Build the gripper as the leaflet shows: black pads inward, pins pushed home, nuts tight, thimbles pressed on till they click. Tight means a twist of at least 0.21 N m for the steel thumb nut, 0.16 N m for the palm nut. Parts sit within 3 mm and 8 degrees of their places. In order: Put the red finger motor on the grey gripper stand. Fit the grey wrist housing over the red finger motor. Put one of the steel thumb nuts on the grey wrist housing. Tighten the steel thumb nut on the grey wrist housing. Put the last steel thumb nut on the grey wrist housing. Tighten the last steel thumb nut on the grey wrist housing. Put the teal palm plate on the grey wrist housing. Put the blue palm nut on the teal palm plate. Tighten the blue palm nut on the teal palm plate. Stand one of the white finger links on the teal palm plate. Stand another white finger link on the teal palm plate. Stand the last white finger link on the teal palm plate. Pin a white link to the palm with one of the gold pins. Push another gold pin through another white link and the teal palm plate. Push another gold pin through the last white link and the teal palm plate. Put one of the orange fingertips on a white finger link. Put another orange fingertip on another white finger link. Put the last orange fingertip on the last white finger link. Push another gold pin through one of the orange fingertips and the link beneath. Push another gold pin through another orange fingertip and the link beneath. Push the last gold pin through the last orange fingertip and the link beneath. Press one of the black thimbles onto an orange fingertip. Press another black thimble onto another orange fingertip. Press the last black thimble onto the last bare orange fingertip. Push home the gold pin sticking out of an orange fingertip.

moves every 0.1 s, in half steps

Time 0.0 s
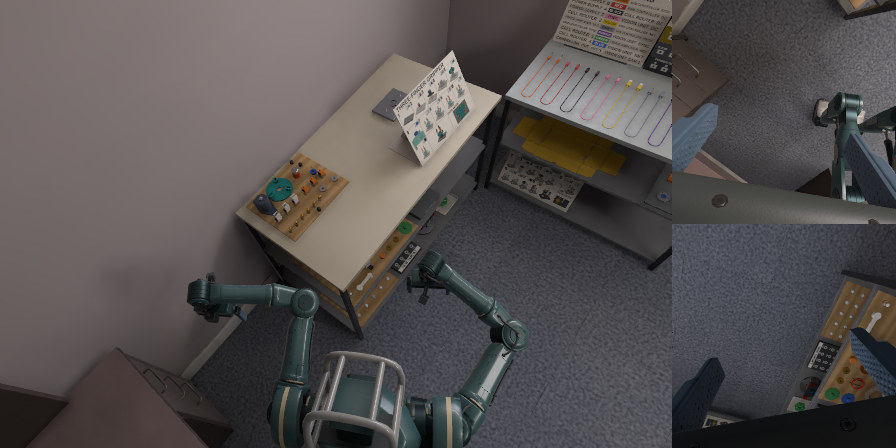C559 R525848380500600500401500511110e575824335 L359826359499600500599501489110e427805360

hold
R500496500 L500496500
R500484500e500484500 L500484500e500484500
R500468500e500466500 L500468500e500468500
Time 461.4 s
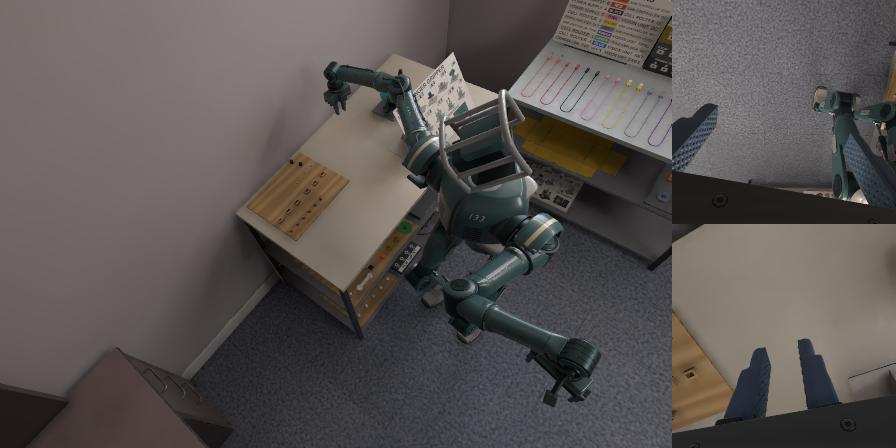C559 R453847595501600500578499562026e515788555 L588796299501600499437501578110e539775347

hold
hold
hold
R487494489502502500506
R470492479506506501500
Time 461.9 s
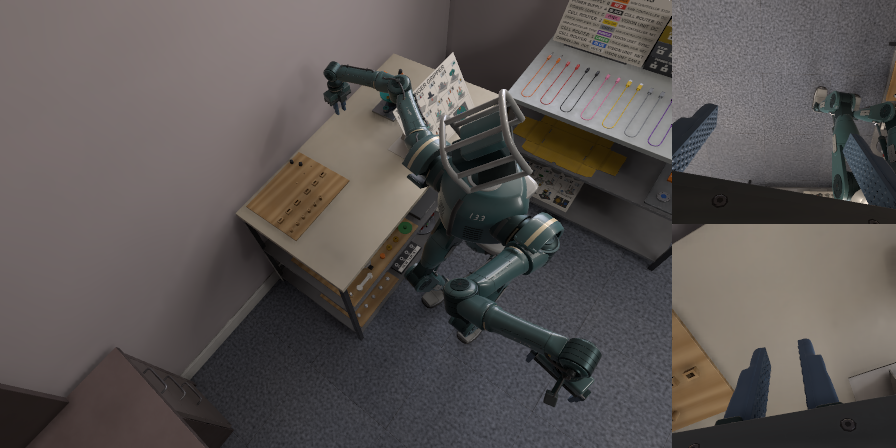C559 R453846596501600500579499562026e514788554 L588796299501600499437501578110e538775347

R443506462514514502500
R422526448521522504500
R407542440525528505500
R403552438527528507500
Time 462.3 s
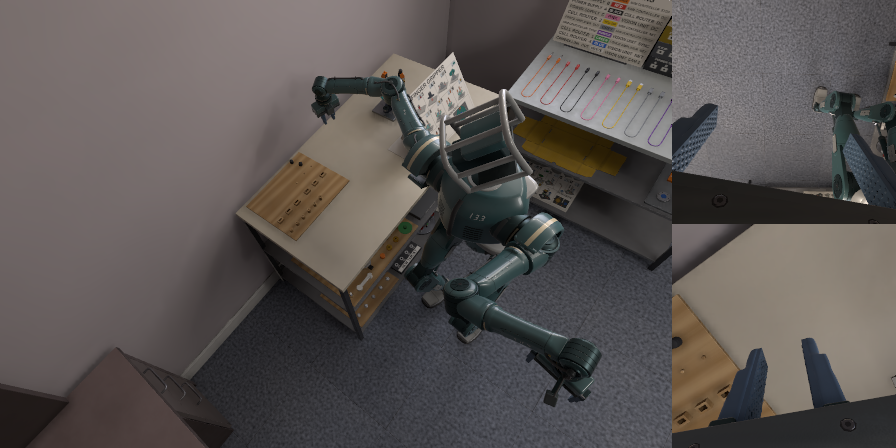C559 R437850585500599515587493549032e507787553 L588796299501600499437501578110e538775347

R405558438525528509500
R407562438525528511500
R409566440526528513500
R411568441526526513500
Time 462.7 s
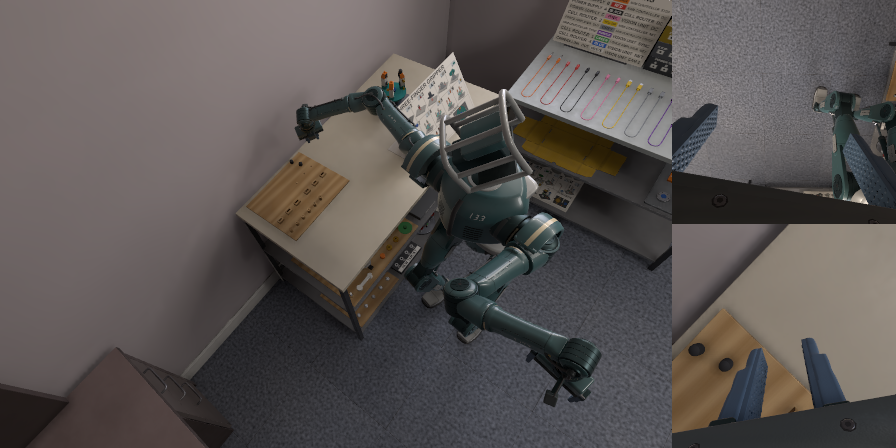C559 R419862574498595532595492531032e489791545 L588796299501600499437501578110e538775347

R418570447526526515500
R426572452524524515500
R448560466515516510500
R470546481509508505500
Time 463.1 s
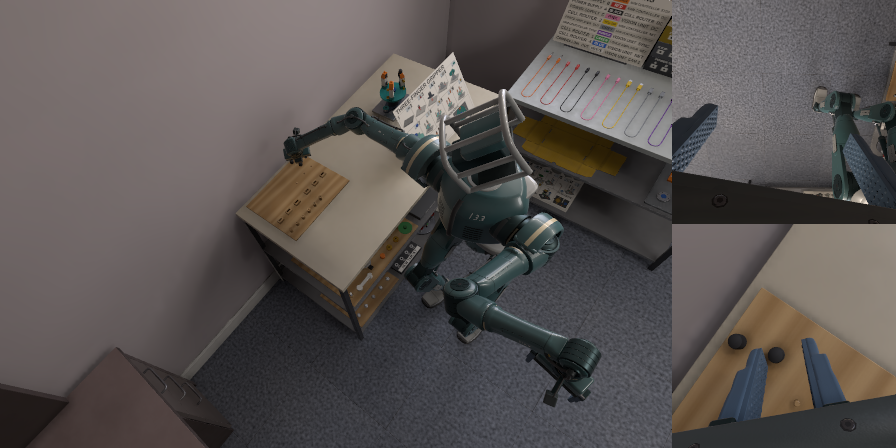C559 R401878562496587549599498513032e472801532 L587796299501600499437501578110e539775347

R489524495504504504500
R498508498
hold
hold
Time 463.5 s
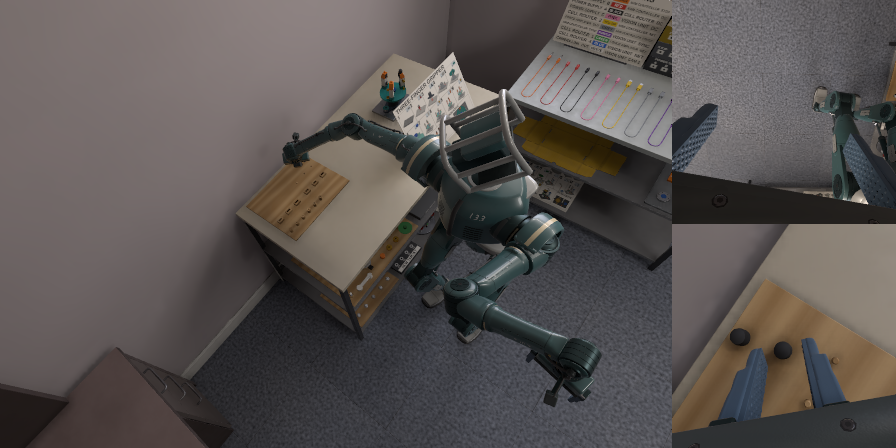C559 R400881562495586551599499511032e470803529 L588796299501600499437501578110e538775347

hold
hold
R495514507
R491530511498500500500
R495534507
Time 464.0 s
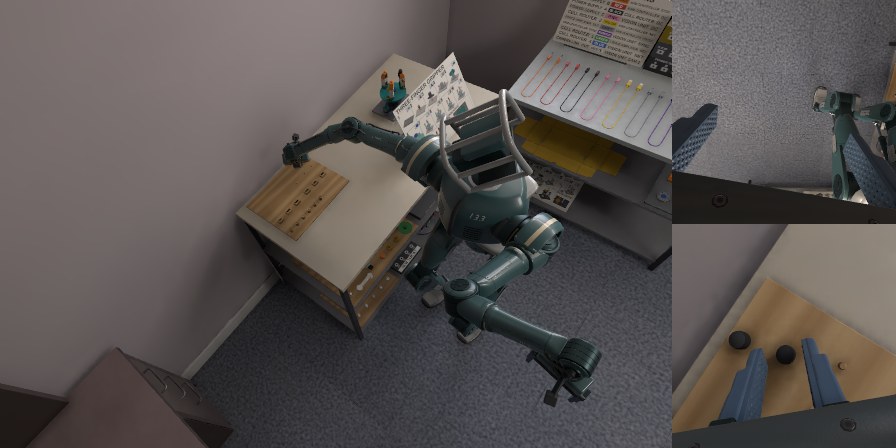C559 R398885563495586550599499511032e469805527 L588796299501600499437501578110e538775347

R498526502
hold
R500504500
hold
R500500500500500500479
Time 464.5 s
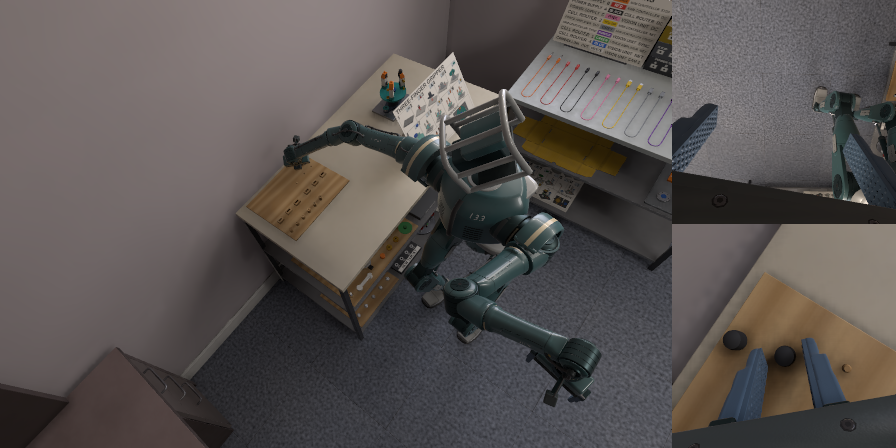C559 R398888563495586550599499511032e468807526 L588796299501600499437501578110e538775347

R500500500
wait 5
R500500500500500500490
hold
hold
hold
hold
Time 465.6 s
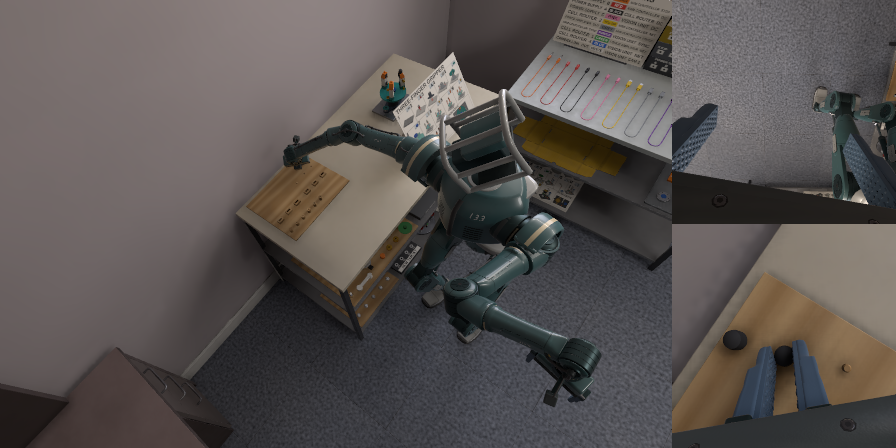C559 R398887563495586550599499511016e468807526 L588796299501600499437501578110e538775347

R509482505
R522464514498504500500
R548450531496514500500
R571446544494524501500
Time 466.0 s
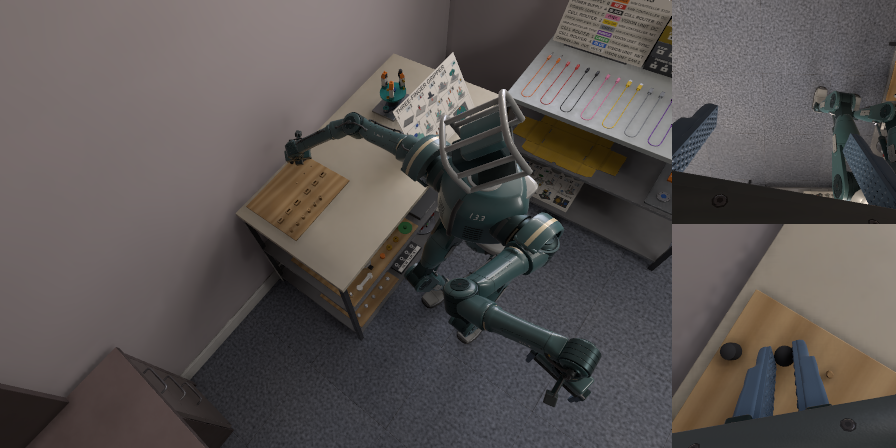C559 R402883565496587549600500509016e473802532 L588796299501600499437501578110e538775347

R591444556492532503500
R599446559490536501500
R601448561490536501500e576458552
R601450561492536499500
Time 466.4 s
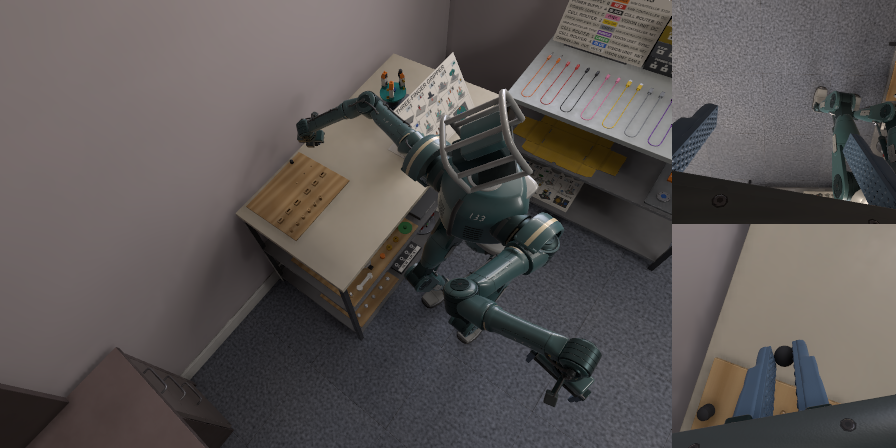C559 R421871577505589545599502486016e488791545 L588796299501600499437501578110e538775347

R604454563494538499500
R604452563496538498500
R604454563496536498500
R604456563496536498500
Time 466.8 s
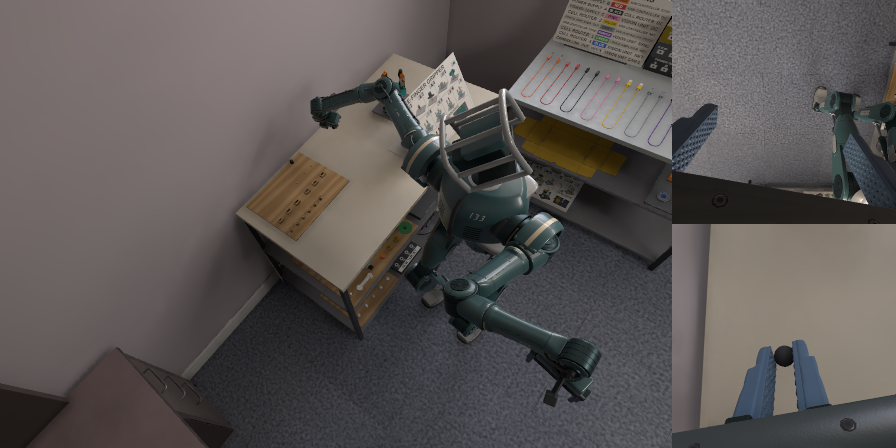C559 R445859591517591537590501457016e503784551 L588796299501600499437501578110e538775347

R604456563498536496500
R602456563500536496500
R604458563500536496500e551490508
R606460565502536496500e547494507
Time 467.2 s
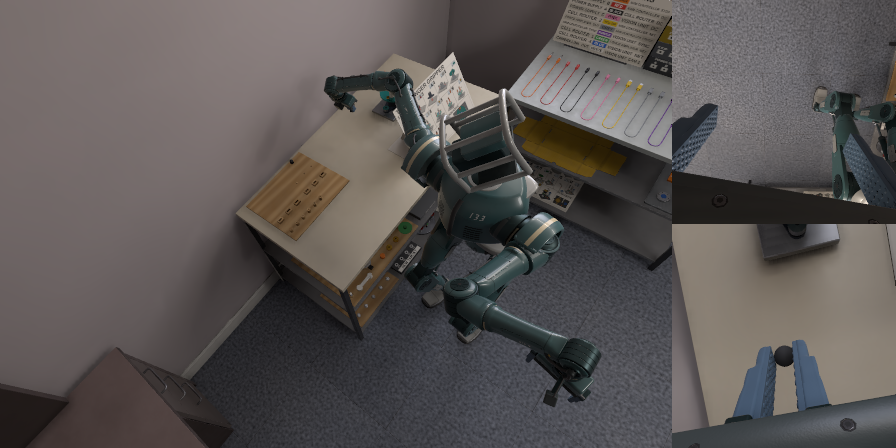C559 R465851603527591531578499437016e515779553 L588796299501600499437501578110e538775347

R606462565501534494500e536490502
R604462563503534494500
R604462565505536493500
R604466565505536493500
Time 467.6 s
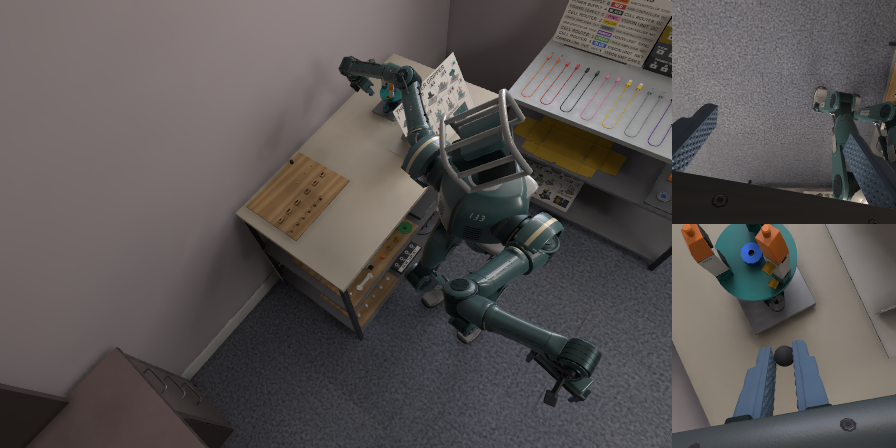C559 R487843616537590524559497419016e521778554 L588796299501600499437501578110e538775347

R602472563507534493500
R593480556507530493500
R569492543505520493500
R543504527504510496500
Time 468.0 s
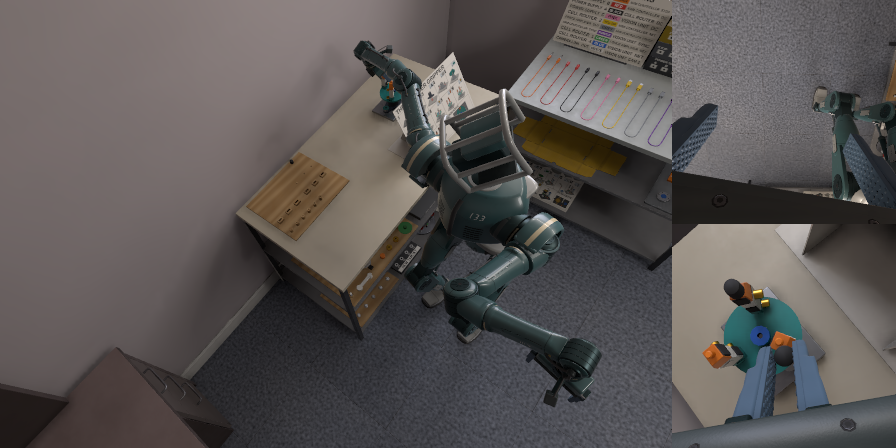C559 R510837629546587517536499407016e521782555 L588796299501600499437501578110e538775347

R520506514
hold
hold
hold
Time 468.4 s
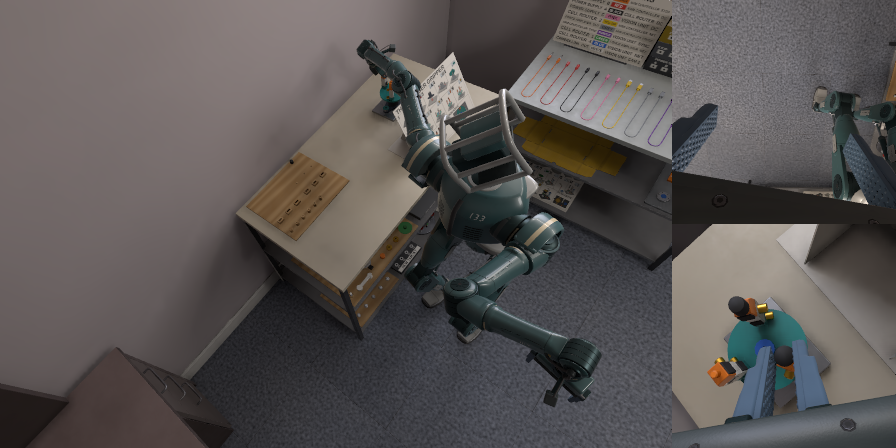C559 R512838631548586517535499406016e520784555 L588796299501600499437501578110e538775347

R498502500
R494506501
R492510501
R492510501
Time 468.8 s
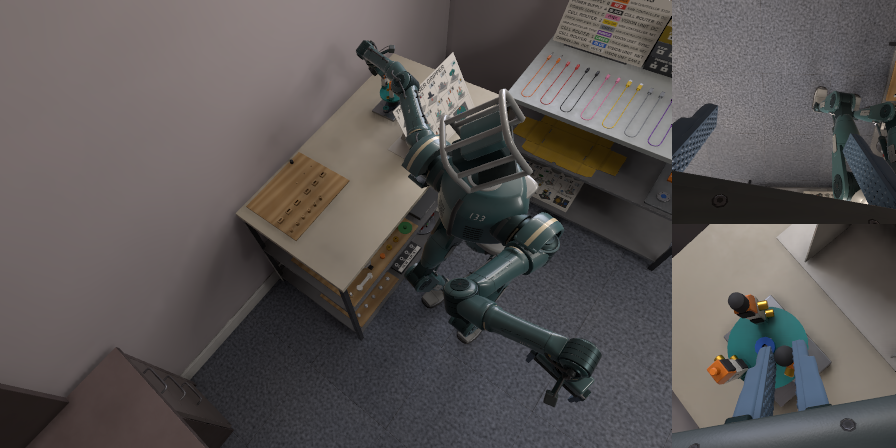C559 R511839631548586517535500406016e519785555 L588796299501600499437501578110e538775347

R496510500
R498512500
R500512500
R498514500
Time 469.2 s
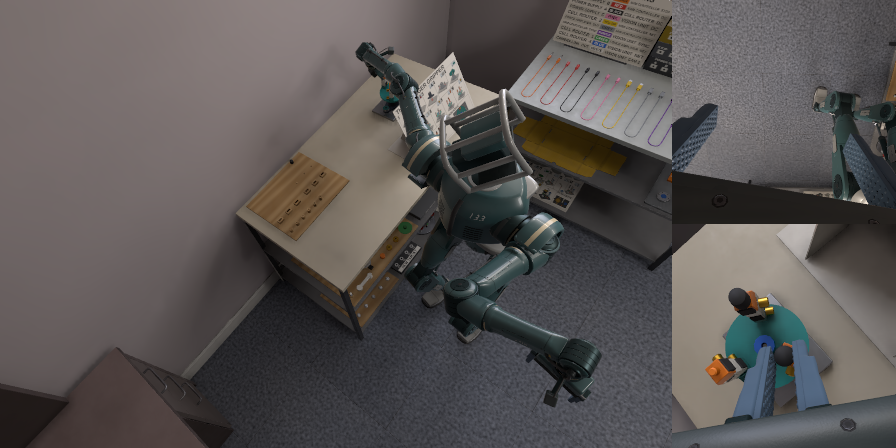C559 R511841631548586518535500406016e518786555 L588796299501600499437501578110e538775347

R498516500
R498500502
hold
hold
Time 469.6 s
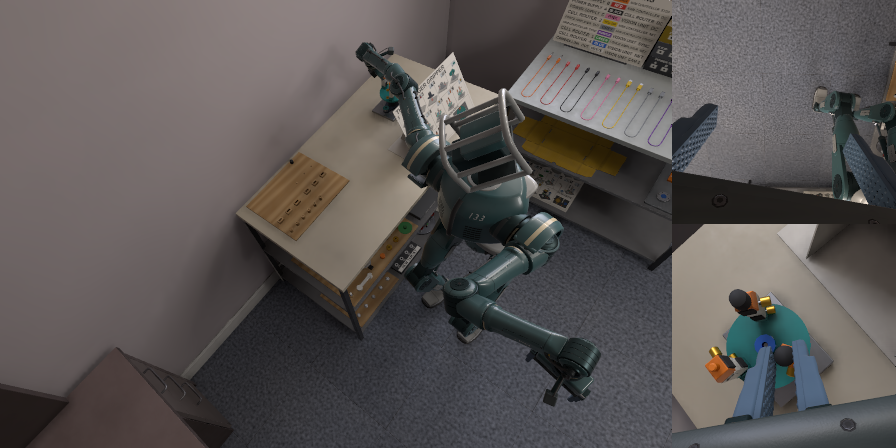C559 R511841631548586517535499406016e518786555 L587796300501600499437501578110e538775347

R500500498
hold
hold
hold
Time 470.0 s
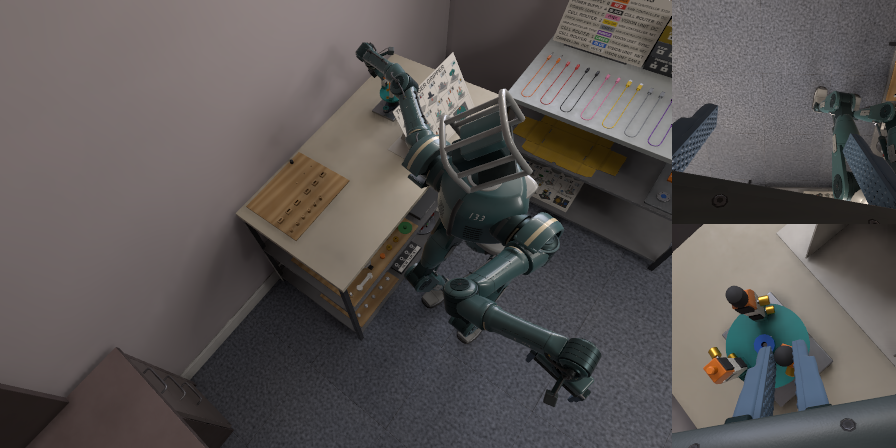C559 R511841631548586517535499406016e518786555 L588796299501600499437501578110e538775347

R500496500
R500494500
R500492500
R500492500
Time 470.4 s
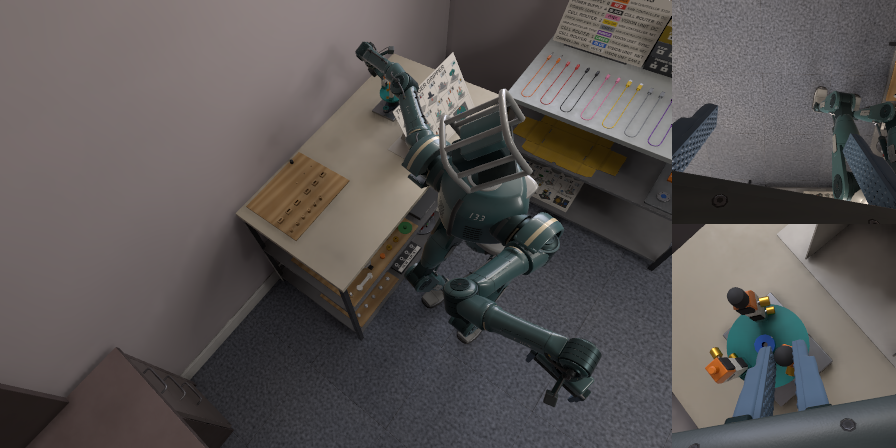C559 R511840631548586517535499406016e518786555 L588796299501600499437501578110e538775347

R500494500
hold
hold
R500502498500500502500
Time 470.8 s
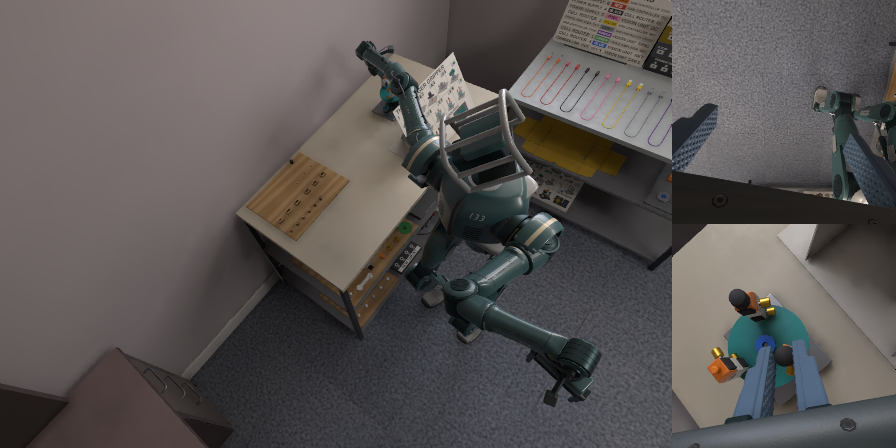C559 R511839631547586518535500406016e518785555 L588796299501600499437501578110e538775347

hold
R502502498500500504500
R500504498
R500502498500500502500
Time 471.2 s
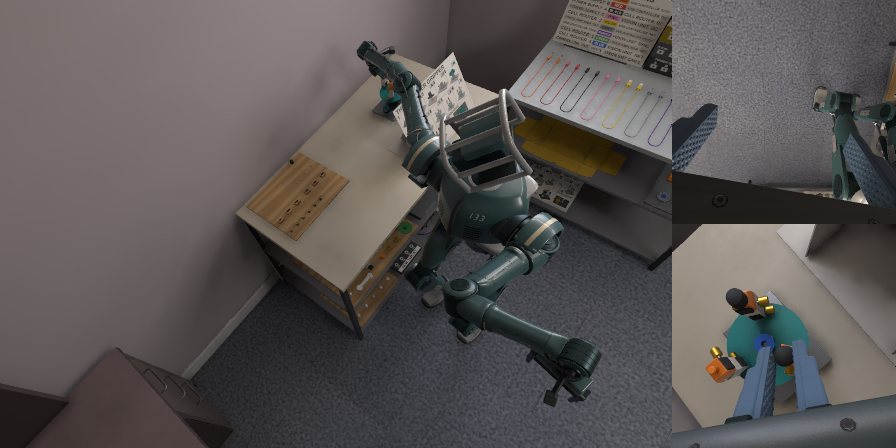C559 R511840631546587518535501406016e521784555 L588796299501600499437501578110e538775347

hold
hold
hold
R502500502500500502500
R502498502
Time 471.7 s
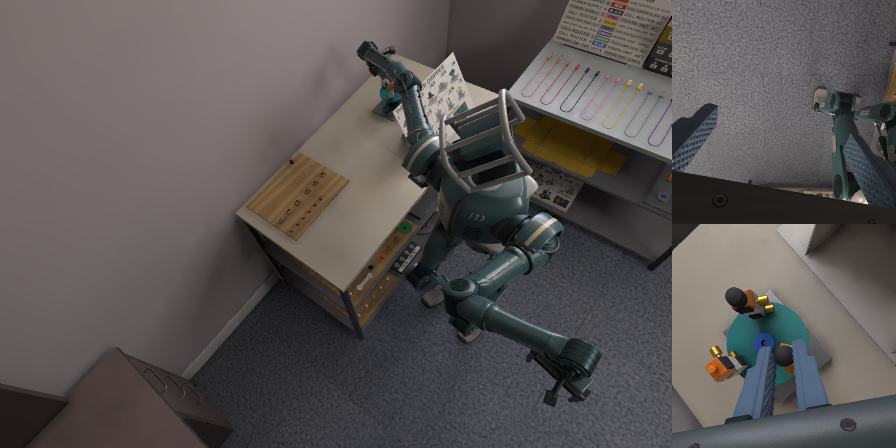C559 R511840631545588518535501406016e521784555 L588796299501600499437501578110e538775347

hold
hold
hold
R500504500
R500508500
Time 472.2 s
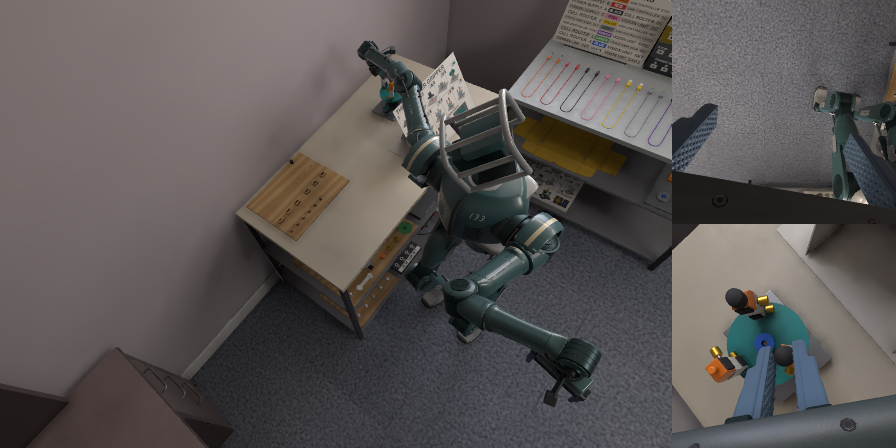C559 R511840631545588518535501406016e522784555 L588796299501600499437501578110e538775347

R500510500
R500512500
R500512500
R500510500
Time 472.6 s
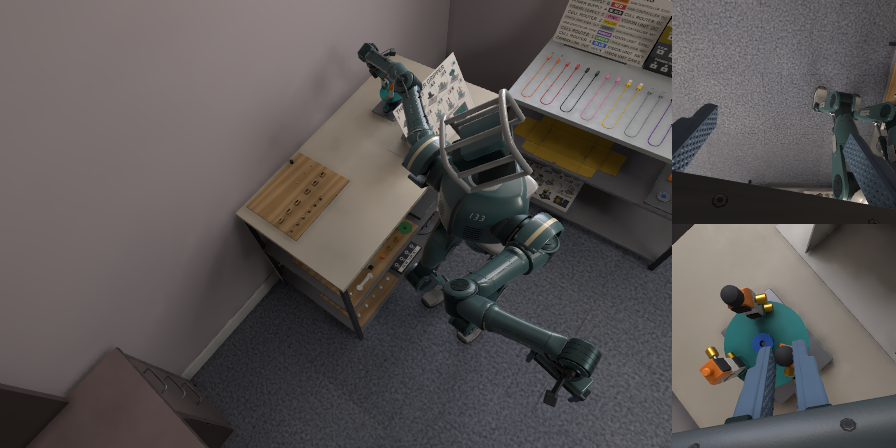C559 R511842631545588518535501406016e522786555 L588796299501600499437501578110e538775347

hold
hold
hold
R500502500500500500515
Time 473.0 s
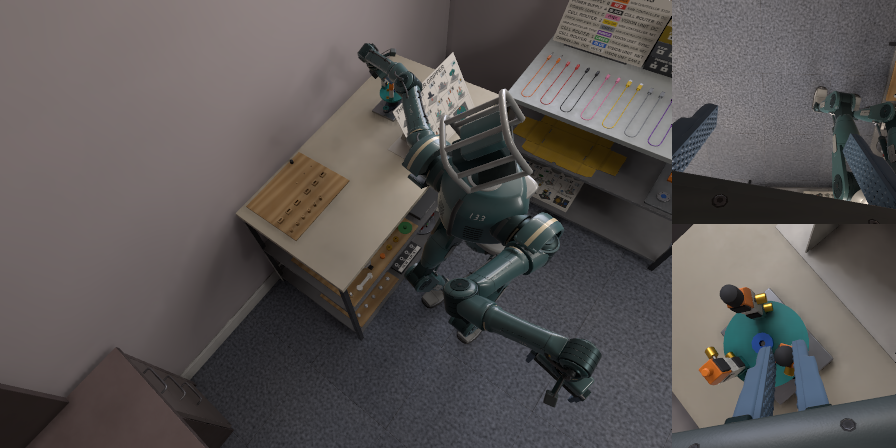C559 R511843631545588518535501406016e522786555 L588796299501600499437501578110e538775347

R500502500500500500510
hold
hold
hold
hold
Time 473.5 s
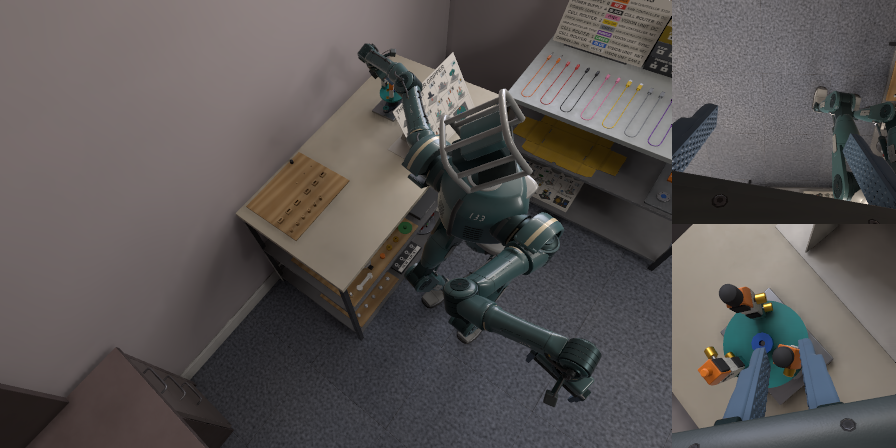C559 R511843631545588518535501406026e522786555 L588796299501600499437501578110e538775347

R494486499
R485474494
R468476483500502502500
R451486473505506506500
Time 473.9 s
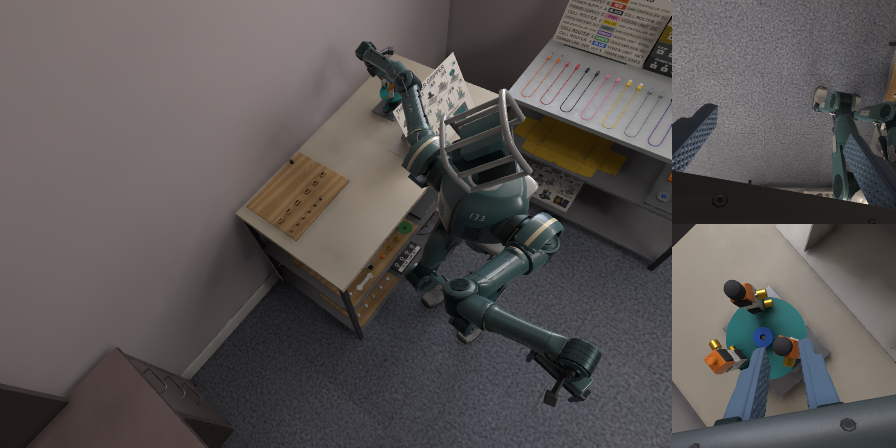C559 R508839629544588518535502406026e521783555 L588796299501600499437501578110e538775347

R423500462510516515500
R404512452515524523506
R391522446517528526500e494488497
R389528442517528528500e490490497
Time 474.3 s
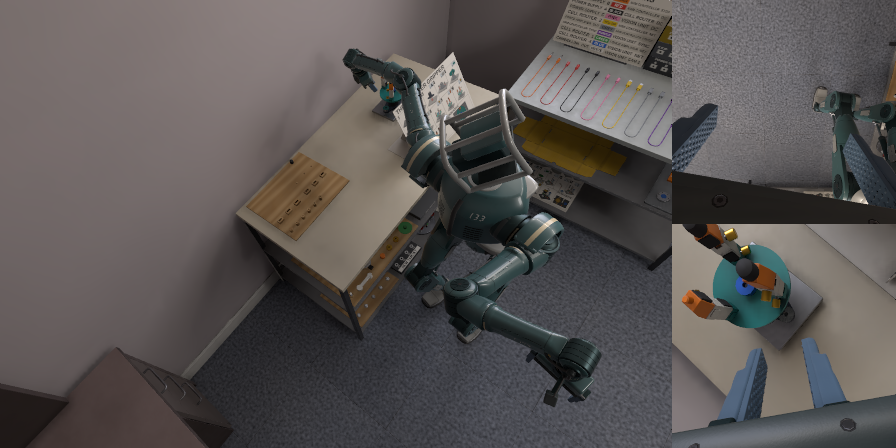C559 R489841620534591521519515403032e521780554 L588796299501600499437501578110e538775347

R389530440515530528500
R391532442513530529500
R391534444511530531500
R391536444511530531500
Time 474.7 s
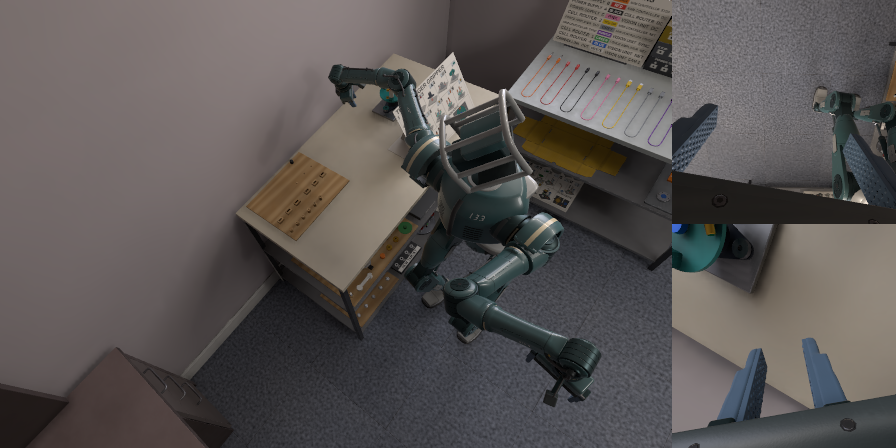C559 R465848608520594526494528404032e516781554 L588796299501600499437501578110e538775347

R391536442509530529500
R391536442509528529500
R393536443508528531500
R393538443506530532500
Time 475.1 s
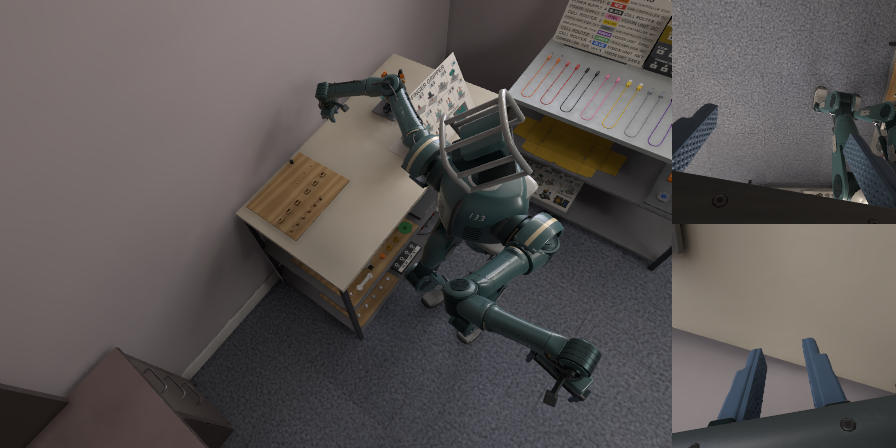C559 R442856596505595530468530410032e506785552 L588796299501600499437501578110e538775347

R393540445506530532500
R393540443506530532500
R393540443504528532500
R393542445502528532500
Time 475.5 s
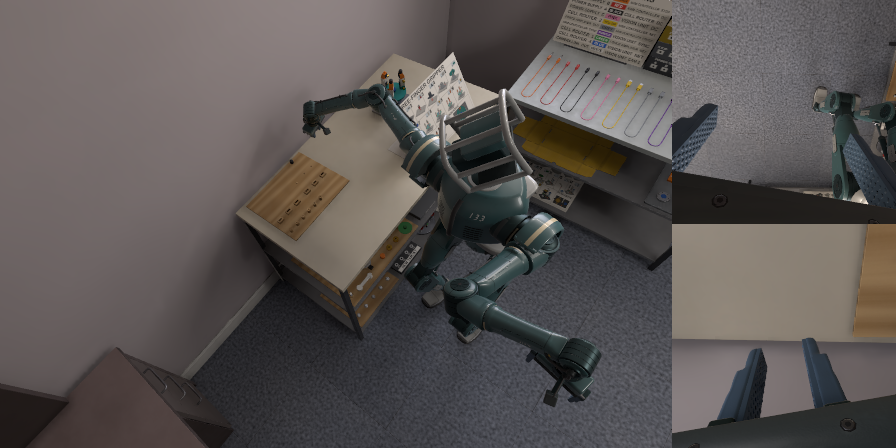C559 R419865584490593535443523421032e493790547 L588796299501600499437501578110e538775347

R395544445500530534500
R399546445500530534500
R404548450499526530500
R415548455499522526500
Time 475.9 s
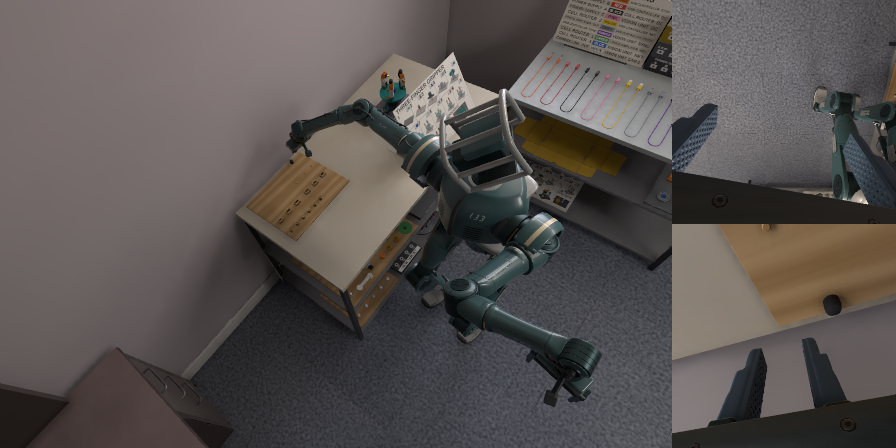C559 R397875573476589538424508435032e478798537 L588796299501600499437501578110e538775347

R438544469498514518500
R464536482499508510500
R483518494
R496506496
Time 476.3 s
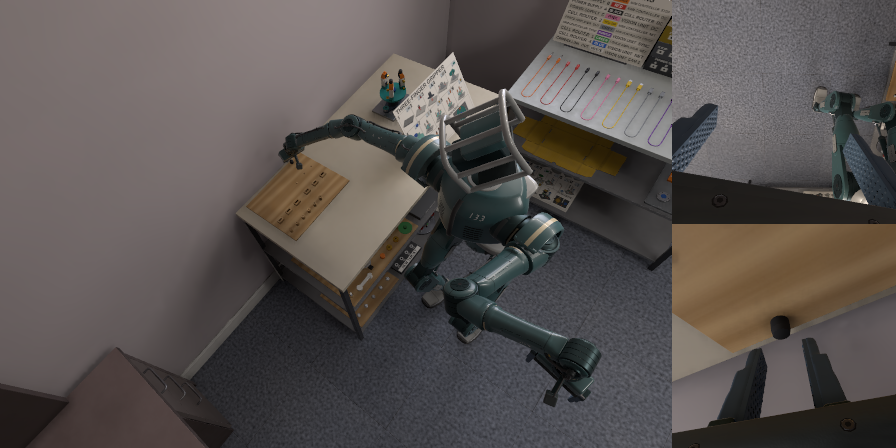C559 R387882568471587540419500441032e470804529 L588796299501600499437501578110e538775347

hold
hold
hold
hold
R500514502502500500500
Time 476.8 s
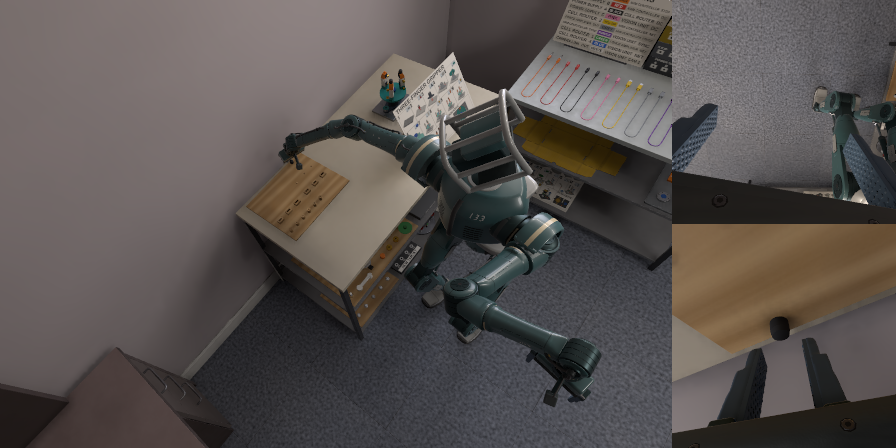C559 R387882568471587540419500441032e470804529 L588796299501600499437501578110e538775347

R500528502
R500532500502500500500
R500522502
R500512500
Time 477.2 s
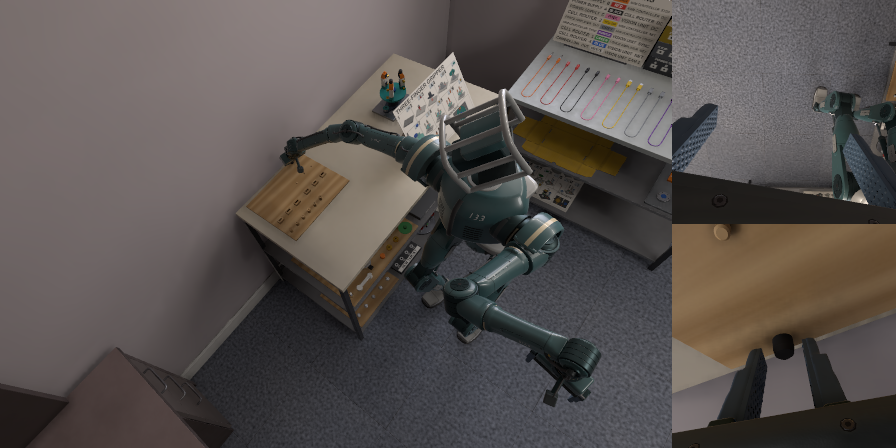C559 R387887568471586541419501441032e468807526 L587796299501600499437501578110e538775347

hold
hold
R500500500500500500478
hold
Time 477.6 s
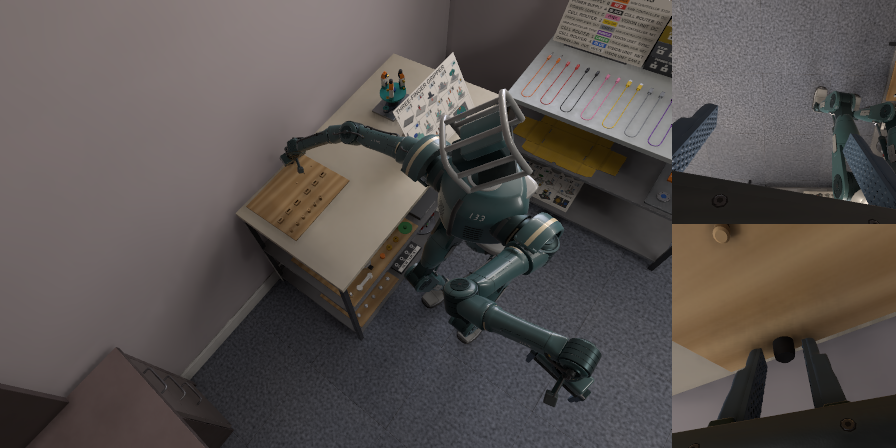C559 R387888568471586541419501441028e468808526 L588796299501600499437501578110e538775347

hold
hold
hold
hold
R511482507
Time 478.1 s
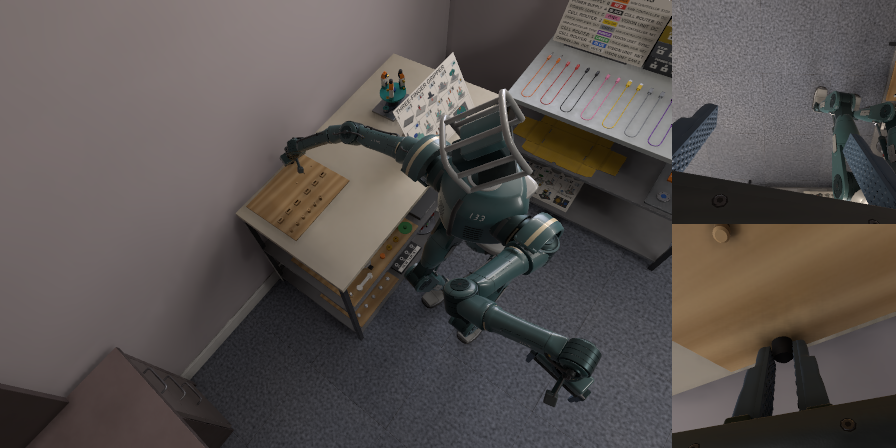C559 R387888568471586541419501441017e468808526 L588796299501600499437501578110e538775347

R524462515498504500500
R550446537496512500500
R574444554494520499500
R594444566494526497500
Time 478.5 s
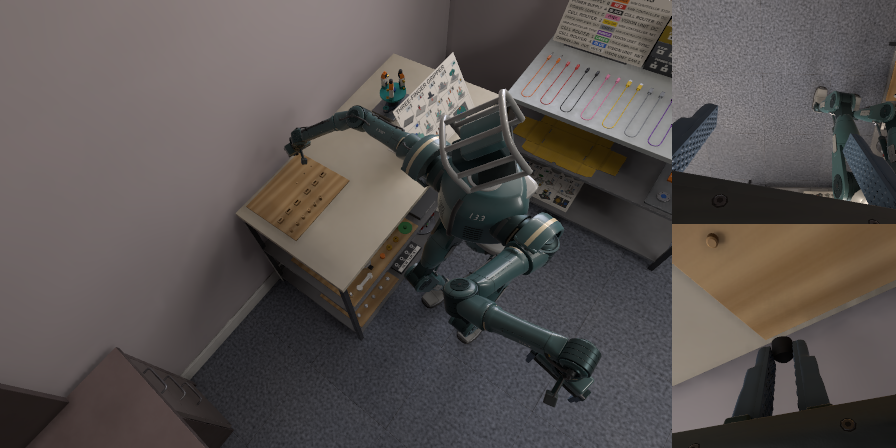C559 R397878575474587542415500448017e477798537 L588796299501600499437501578110e538775347

R600446569494528497500e579460562
R605448573496530498500e580462551
R605454573496530498500e579466542
R605452575498528496500
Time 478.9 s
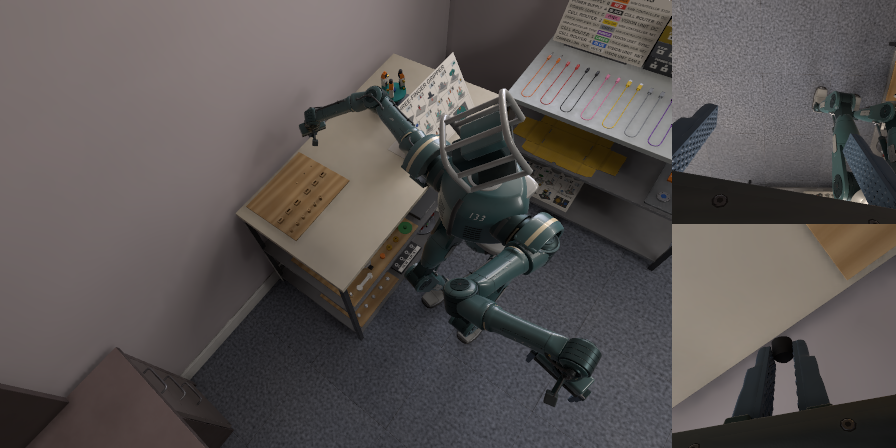C559 R416868588483589543407499464017e495789548 L588796299501600499437501578110e538775347

R605454573498528496500
R605454575498530498500
R605456573498530498500
R605458573500528498500
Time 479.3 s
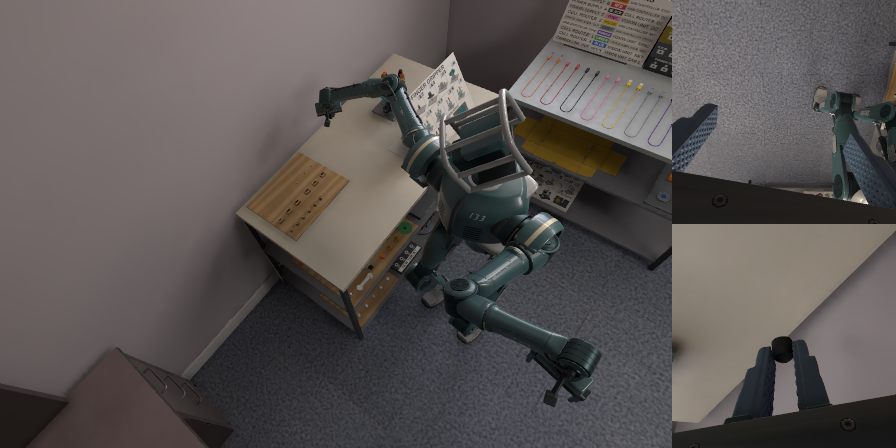C559 R442857605494590544401500488017e509783553 L588796299501600499437501578110e538775347

R605458575502528498500
R605458575502528498500
R607460575502528498500
R607462575502528500500
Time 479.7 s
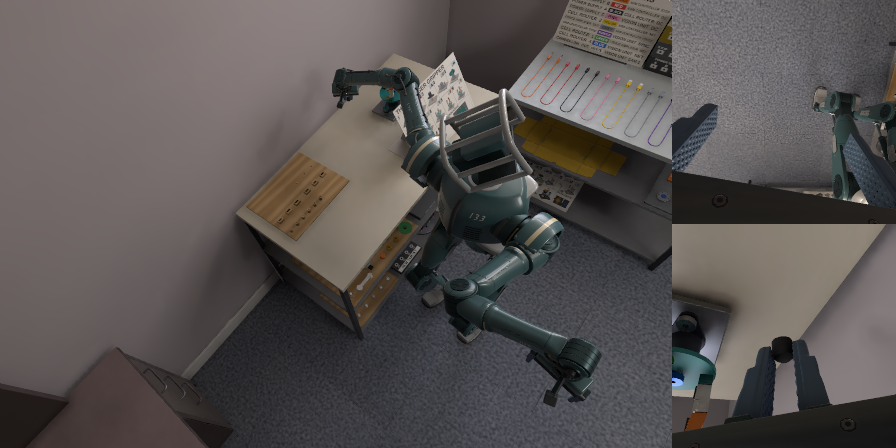C559 R464848621504589545400501508017e520779554 L588796299501600499437501578110e538775347

R607462575504530500500
R607464575506530497500
R607468575506530497500
R605472573506528499500
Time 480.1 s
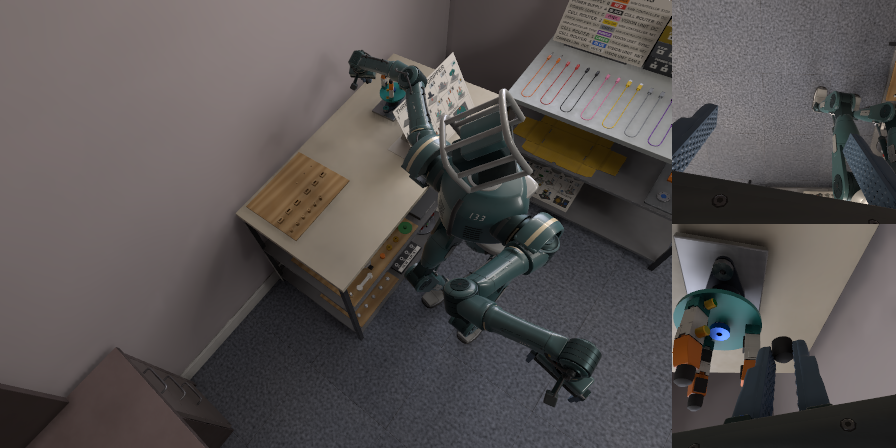C559 R485841634514588545404501527017e526779554 L588796299501600499437501578110e538775347

R596478568506524499500
R572492552506516499500
R546506533504508500500
R522506516
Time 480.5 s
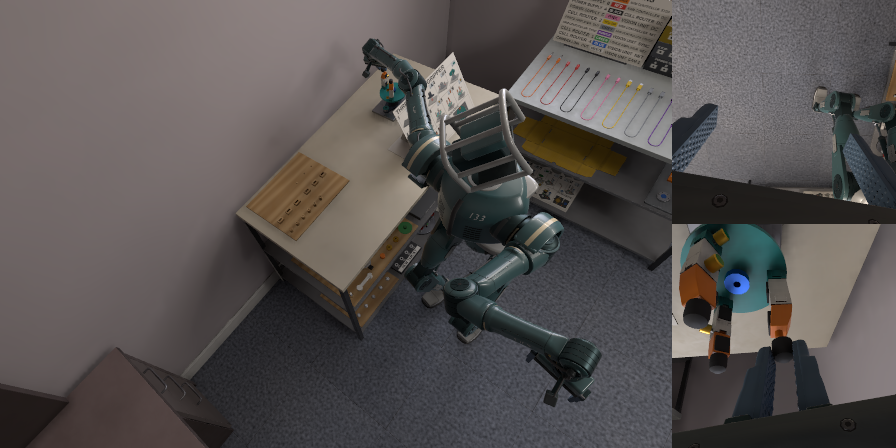C559 R504838647521587546409500542017e526784555 L588796299501600499437501578110e538775347

R507502505
hold
hold
hold
R498504502
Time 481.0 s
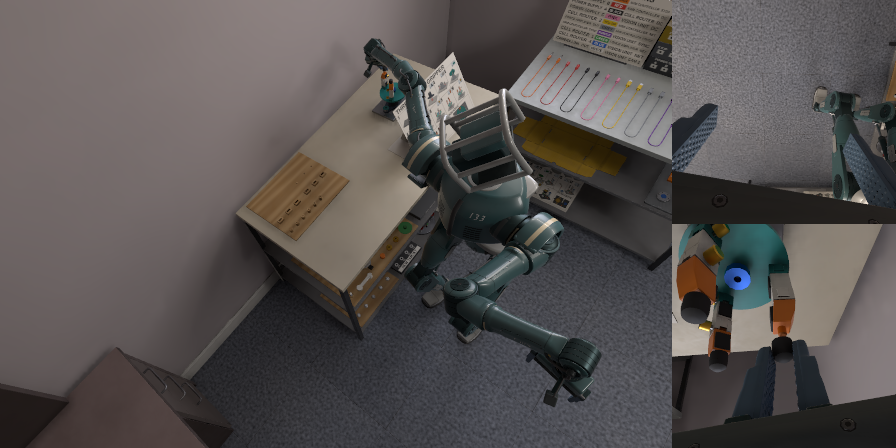C559 R505839648521586546409500542017e526785555 L588796299501600499437501578110e538775347

R498508504
R498512504
R498512502
R500512500
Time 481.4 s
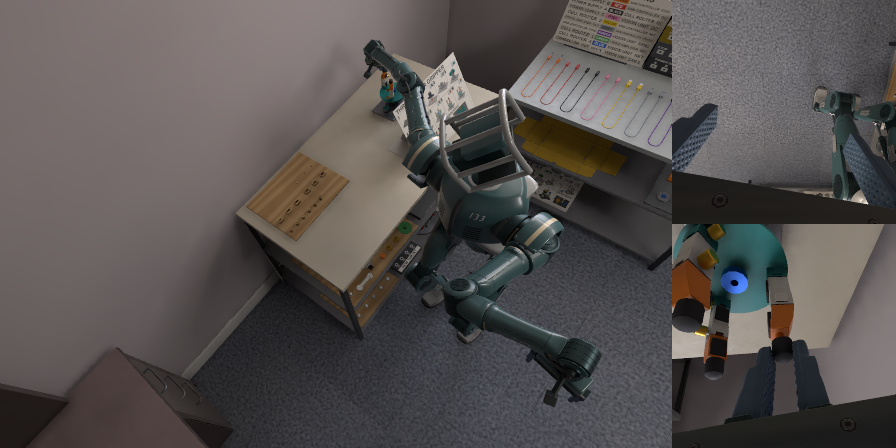C559 R504841649521586546409500542017e524787556 L588796299501600499437501578110e538775347

R500510500
R500512500
R500510500
hold
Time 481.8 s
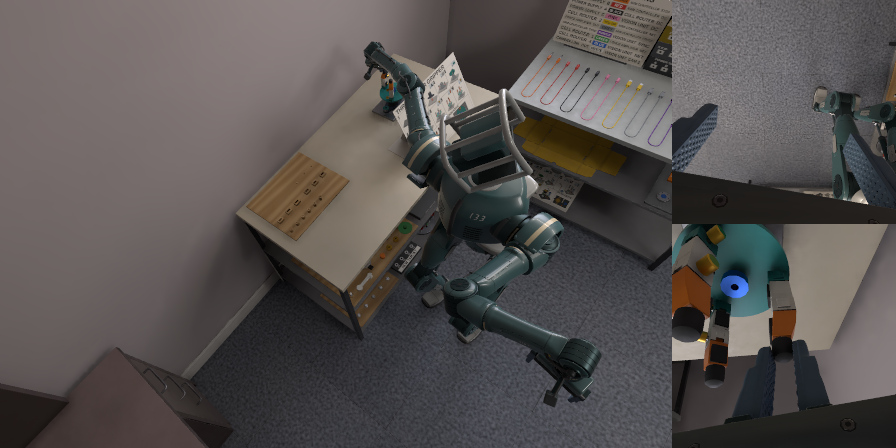C559 R505843648521586546409500542017e524788556 L588796299501600499437501578110e538775347

hold
hold
R498502500500500500514
R498502500500500500509
